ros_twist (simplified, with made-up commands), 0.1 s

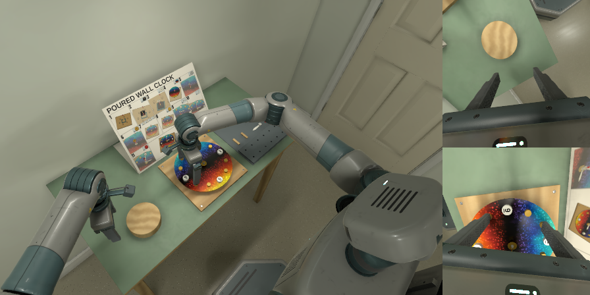R 621 -52 49, 0 0 -100, 96 -29 0, 124. L 586 286 155, 0 0 -100, -90 44 0, 80. Base. Camera 198 318 980, 35 -47 -81, -73 -68 8

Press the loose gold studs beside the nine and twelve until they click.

right_twist: {linear: {x: -0.002, y: -0.001, z: -0.045}, angular: {x: 0.00, y: 0.00, z: 0.00}}
right_gripper: {position: 0.124}
left_twist: {linear: {x: -0.006, y: 0.000, z: 0.004}, angular: {x: 0.00, y: 0.00, z: 0.00}}
left_gripper: {position: 0.080}
cmd_vel: {linear: {x: 0.000, y: 0.000}, angular: {z: 0.00}}
